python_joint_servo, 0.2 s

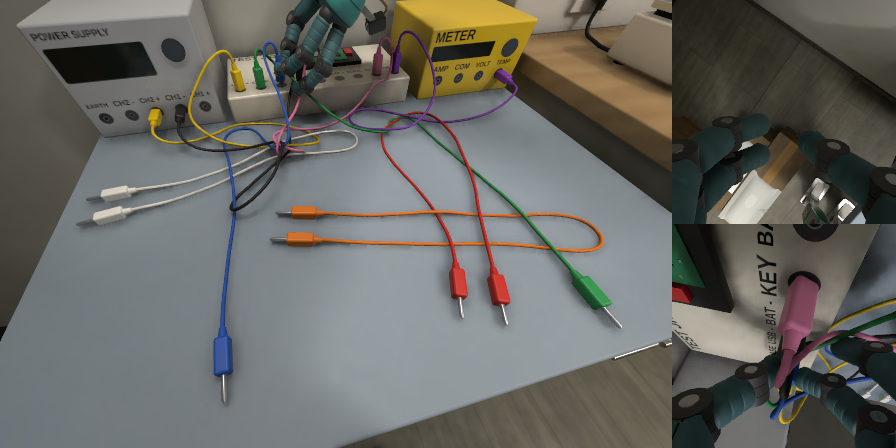R joints 75 39 -72 59 -61 50 8, 606 -56 71, 15 66 -74, -97 -6 -25, 16, tips 0 -7 144, 12 39 146, -12 14 147. L joints 111 88 -104 108 -92 83 -18, 449 424 239, 13 31 -94, 53 -82 -20, 18, tips 0 18 146, 12 -18 147, -12 -17 147. Torso joints 485. Base. Head -15 52. Camera 180 -19 234, 59 -15 -79, -25 -97 0
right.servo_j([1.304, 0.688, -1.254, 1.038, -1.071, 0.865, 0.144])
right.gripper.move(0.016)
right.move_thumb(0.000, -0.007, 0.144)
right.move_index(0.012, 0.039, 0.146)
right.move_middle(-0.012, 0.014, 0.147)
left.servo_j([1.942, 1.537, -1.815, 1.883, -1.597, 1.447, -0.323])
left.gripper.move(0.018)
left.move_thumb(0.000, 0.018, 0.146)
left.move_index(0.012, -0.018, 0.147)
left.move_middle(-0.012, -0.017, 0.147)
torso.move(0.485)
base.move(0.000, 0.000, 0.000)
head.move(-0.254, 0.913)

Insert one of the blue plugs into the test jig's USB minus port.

right.servo_j([1.295, 0.674, -1.256, 1.021, -1.074, 0.862, 0.132])
right.gripper.move(0.001)
right.move_thumb(0.000, 0.003, 0.139)
right.move_middle(-0.012, -0.003, 0.140)
left.servo_j([1.944, 1.536, -1.813, 1.881, -1.596, 1.449, -0.324])
head.move(-0.251, 0.912)
